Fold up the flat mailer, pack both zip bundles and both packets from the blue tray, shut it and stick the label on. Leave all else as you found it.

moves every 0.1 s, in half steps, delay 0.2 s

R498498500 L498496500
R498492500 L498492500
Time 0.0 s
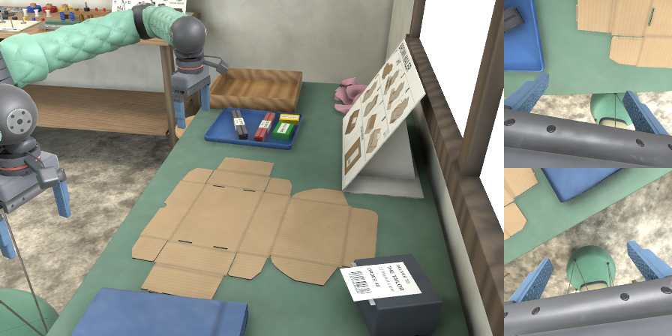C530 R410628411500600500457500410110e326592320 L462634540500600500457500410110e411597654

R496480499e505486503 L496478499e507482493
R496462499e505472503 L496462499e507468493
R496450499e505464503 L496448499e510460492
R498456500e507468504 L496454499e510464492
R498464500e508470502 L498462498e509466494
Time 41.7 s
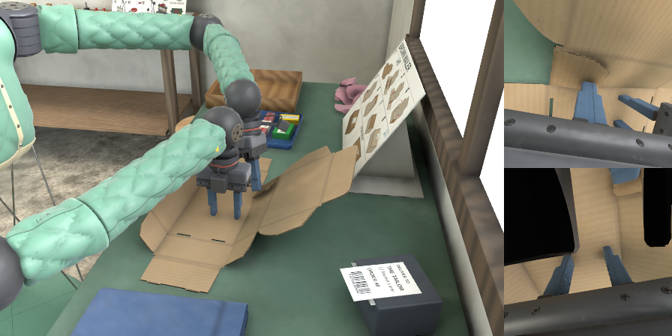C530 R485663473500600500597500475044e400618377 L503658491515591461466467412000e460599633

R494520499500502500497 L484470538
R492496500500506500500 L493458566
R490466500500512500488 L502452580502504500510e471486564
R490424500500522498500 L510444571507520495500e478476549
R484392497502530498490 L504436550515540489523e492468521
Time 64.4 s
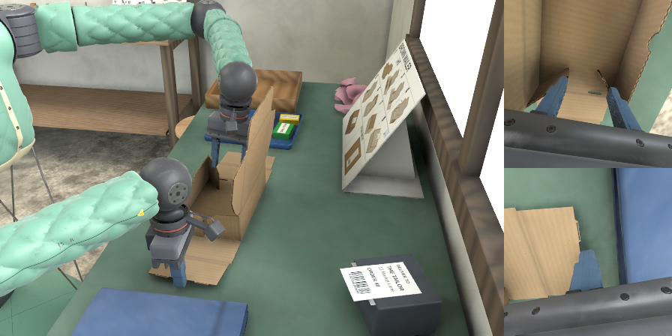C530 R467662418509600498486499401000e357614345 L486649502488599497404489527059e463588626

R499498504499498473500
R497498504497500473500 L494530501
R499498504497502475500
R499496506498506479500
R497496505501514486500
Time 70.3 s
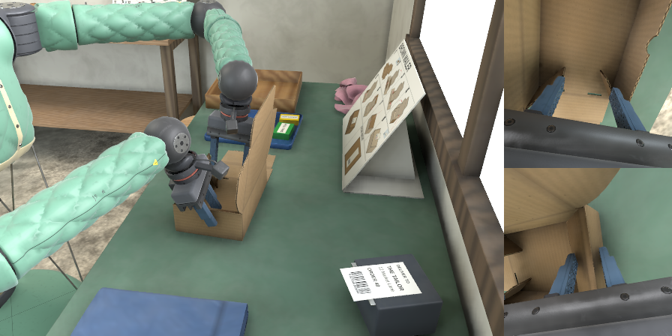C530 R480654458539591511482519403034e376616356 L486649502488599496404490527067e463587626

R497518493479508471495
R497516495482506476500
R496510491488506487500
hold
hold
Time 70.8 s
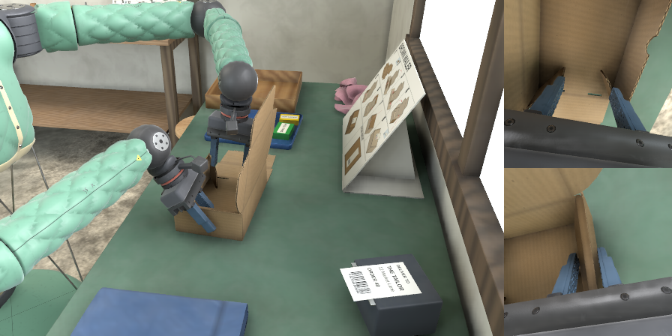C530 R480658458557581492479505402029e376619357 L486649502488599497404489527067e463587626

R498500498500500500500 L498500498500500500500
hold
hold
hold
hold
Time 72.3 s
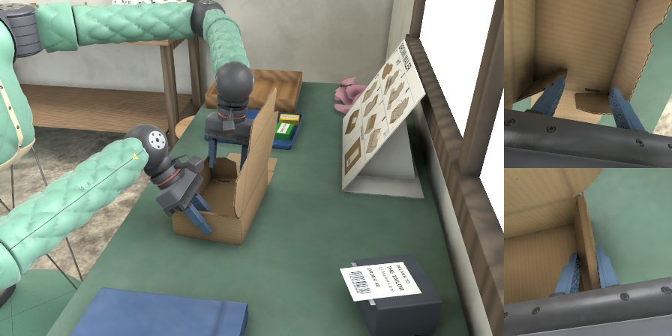C530 R479657454556582487475501403023e376618356 L485650502490599494404492527065e462588627

R499520504 L499522504505498505500
R499532504
R499544504e515518515
R499552504
R499552504
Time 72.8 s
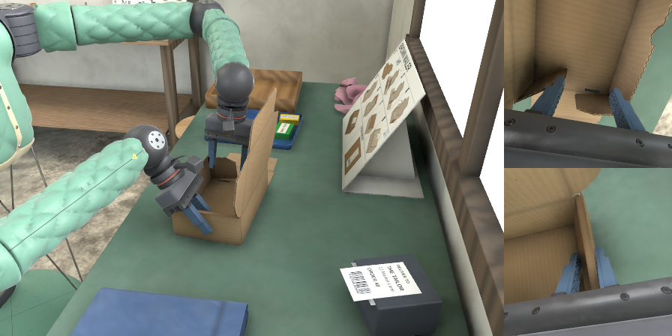C530 R479658454558580486474501403023e376619357 L485650502490599495404492527066e463588627

hold
hold
hold
L500502502504498499497
L499484496505498493491
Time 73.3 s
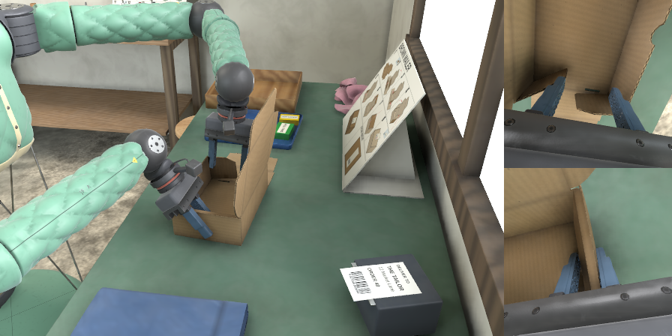C530 R479660454558580485474501403025e376619357 L485650502490599495404492527065e463588627

L501474476506498491500
L502474451506500489496e515480446
L501500443506500491500
R498534502499498504510 L500532449505500493500
R500534502499498504506 L498560469505500497500
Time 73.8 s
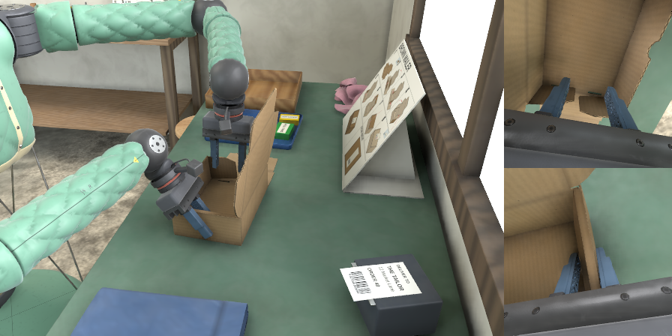C530 R479660454557581485474500403024e376619357 L486647495498600498404498526052e465584619

R499534504 L497574485
L497568495500500498500
R502524502 L498550500498500498497e499534494
R504514501 L496538499e501524494
R506502499499502494500 L498532498500500500500
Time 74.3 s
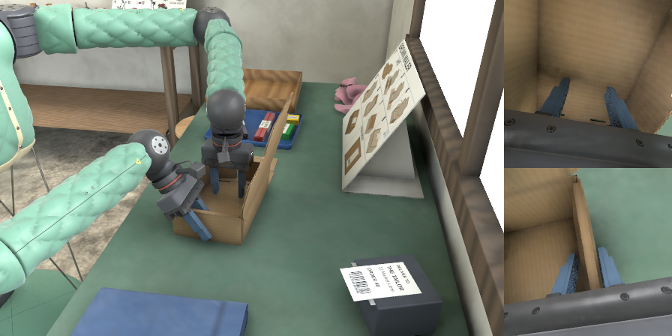C530 R478661454553583486475500403030e376619357 L486663491500600500404500526052e466592614

R506492499499504494500 L498530498
R507484497
R500486490 L498530500
R495488483500500498504
R493490476
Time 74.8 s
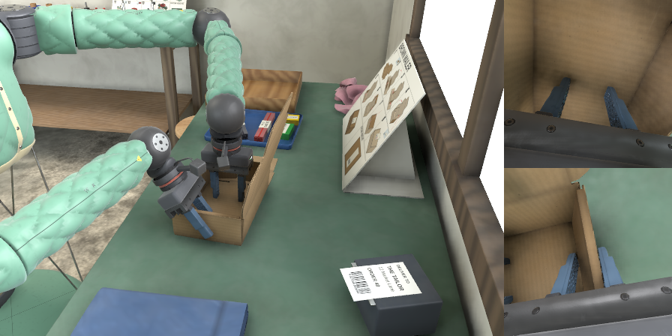C530 R479659454555582485474500403031e377619357 L486663491500600500404500526052e466591614

R493492474500500500506
R493494476e496492497
R493494476498502500500
R494496480
R495498485
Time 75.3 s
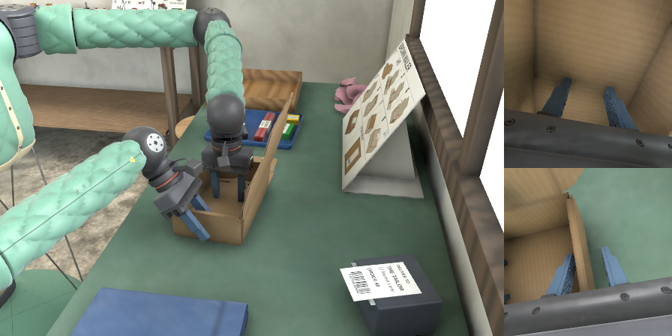C530 R478657450556582486474501403039e373617354 L486663490500600500404500526049e466591613

hold
hold
hold
R496498489
R496496487
R495492487
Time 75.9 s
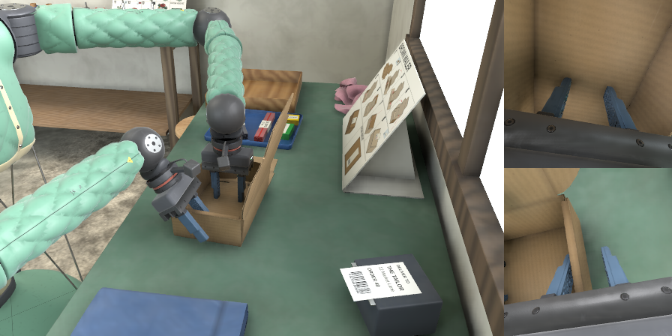C530 R477657449556582486474501403039e372617353 L486663490500600500404500527049e466591613

R496492487
R496492489
R496490489
hold
hold
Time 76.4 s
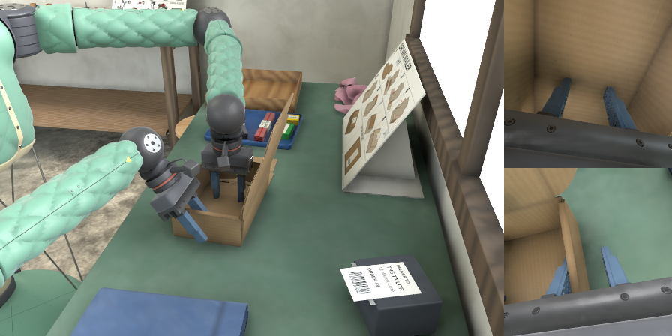C530 R477656448555582485474500404039e371616353 L486663490500600500404500526049e466591613

hold
R497498493500500500494
R497502495500500500489
R498508498
R498512498500502500492
R500514502
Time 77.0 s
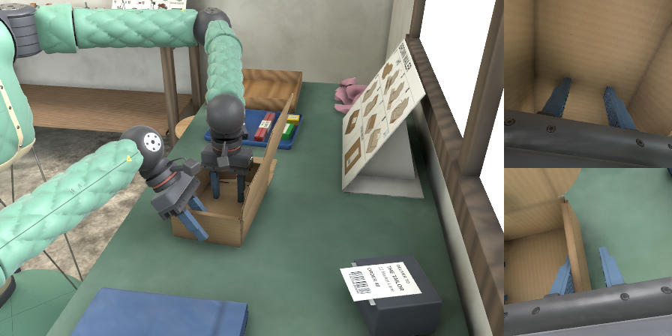C530 R477656448556582485474500403031e372616353 L486663490500600499404500526049e466591613

R502514502500500500491
R503510507
R501512504500500502489
R501508504
hold
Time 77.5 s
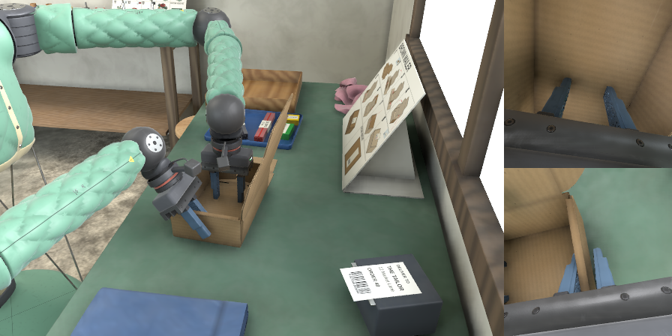C530 R478657450556582485474500404011e374618355 L486663490500600499404500526049e466591613

hold
R498510498500500500497
R498518498
R498530498
R498542498
R498548498500500502504
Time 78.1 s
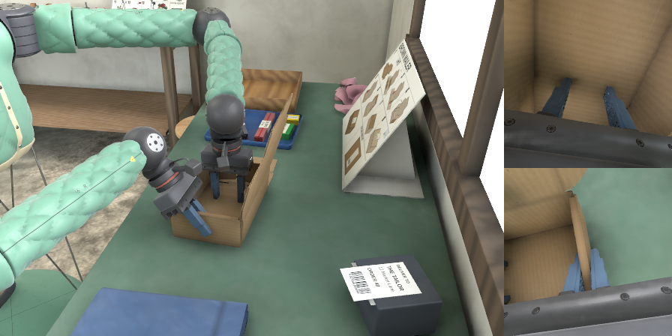C530 R478658451556581485473500404009e374618355 L486663490500600499404500526049e466591613

R500540498
hold
R502526498
hold
hold
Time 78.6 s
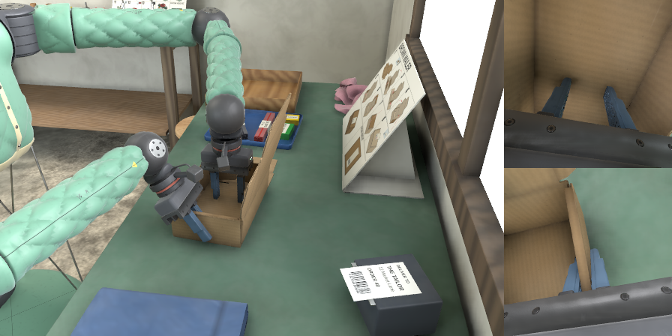C530 R478661451554583485473500404009e374620356 L486663490500600499404500526049e466591613

hold
L498506508
L498478508502498500494
L500438510502496500500
L498402508502494500487
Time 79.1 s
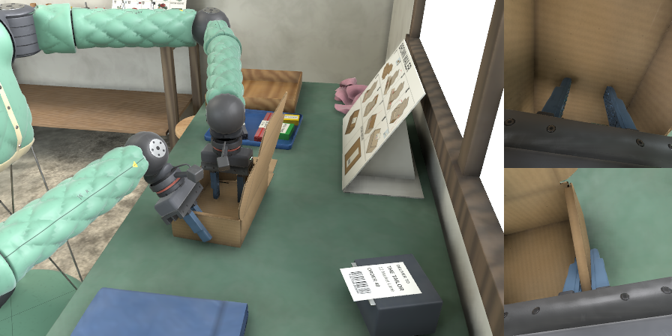C530 R478661451554583485473500404009e374620356 L486662491499600500403500526049e466591614

L502400519500480500500e494460519
Re510512510 L507416534500464500494e493468535
L516448554498448502500e486488548
L519480567497438504493e482508558
L520500571497432504500e479516563
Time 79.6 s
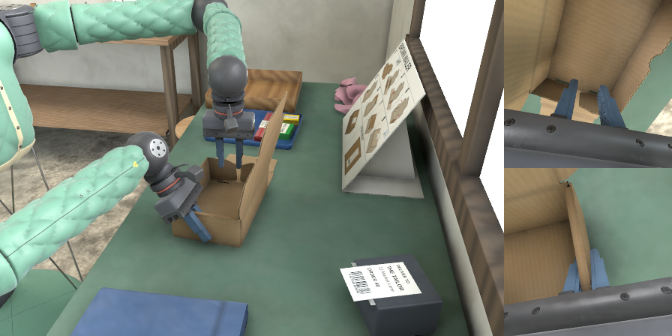C530 R478661451554583485473500404009e374618356 L488641498499600499400499503030e464581622

L520502571497430504494e478518561
L521496569497430504500e475508562
L520500571497430504493
L522504576499432504500
L522514584502432502497
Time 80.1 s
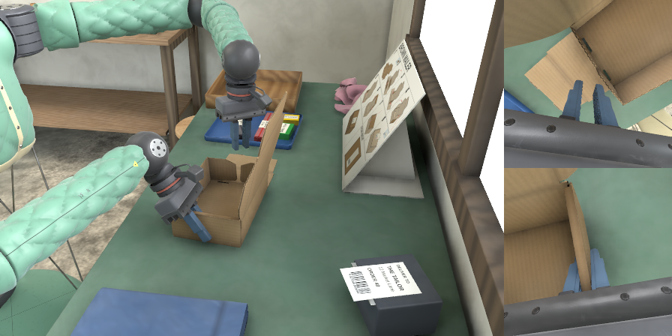C530 R478661451553583485473500404009e374619355 L494641517498600495417495445010e458581639

L519530589504442501500
L518546593506450499495e468524557
L515558589508460500500e472522547
L513562576509466498500e476522538
L507566546506480499500
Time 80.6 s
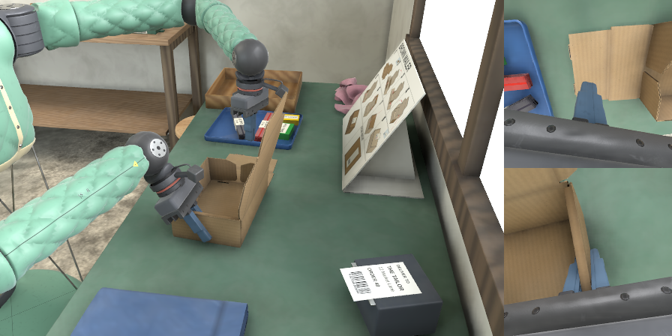C530 R478661451553583485473500404009e374618355 L500650540499600498453497412000e449584656

L502566521
L498556500
L498542498
L497520495
L496514497500498500500
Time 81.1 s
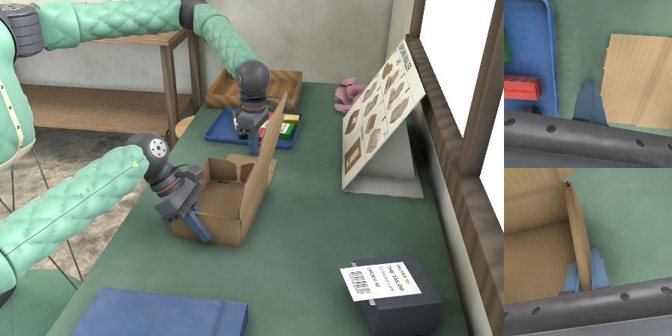C530 R478661451553583485473500404009e374619355 L501664546499600500461500408000e447590659

hold
hold
L498512491
L499508485
L500506480
L500506478
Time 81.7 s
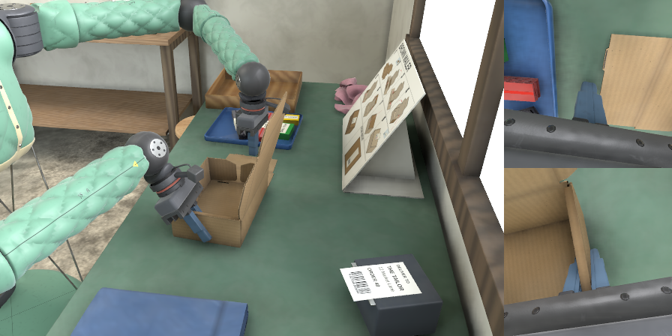C530 R478661451553583485473500404009e374619355 L501664546500600500462500407000e447590658

hold
L500504490
L500494492498502498500
L500486492497502495500
L497484493495500487500
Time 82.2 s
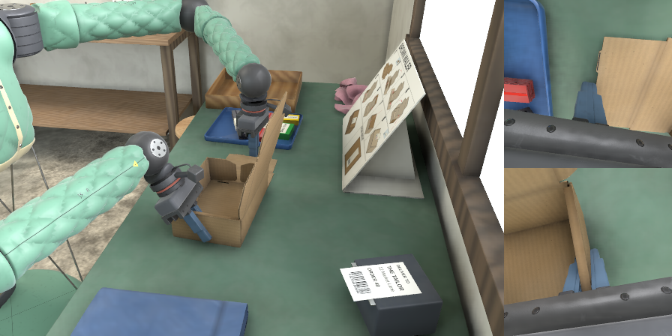C530 R478661451553583485473500404009e374619355 L501664544499600501462500407000e448590656

L495488493490500480500e485502522
L495494493489502475500
L495496493487502473500
L497500495489500473500
L497496495489500475500
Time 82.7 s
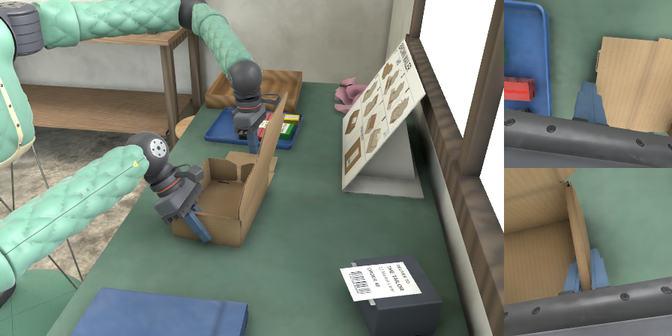C530 R478661451553583485473500404009e373618355 L501662543514599495462501407000e445590662

L497496493490498478500
L495496493492494480500
L495496493495486487500
L493492493495480495500
L493484493493488505500
